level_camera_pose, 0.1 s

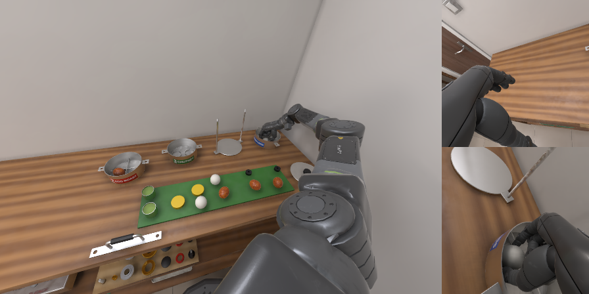R 280 509 668, 0 100 0, -87 0 50, 19, tips 15 22 124, 15 70 125, 6 44 66, -10 42 59, -21 41 53. L -484 109 33, 0 100 0, 72 0 -70, 96, tips 15 12 123, 21 -106 124, 4 -106 125, -13 -107 122, -28 -104 102. Base. Head -46 38. Camera 543, 3 65 76, 100 -5 0
R570627417500600500413500550019t500500500i500500500m500500500r500500500l500500500 L379527258500600500572500430096t500500500i500500500m500500500r500500500l500500500 B500500500 E500500

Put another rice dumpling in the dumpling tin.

R570627417500600500413500550004t500503500i500497500r500499500 E501500
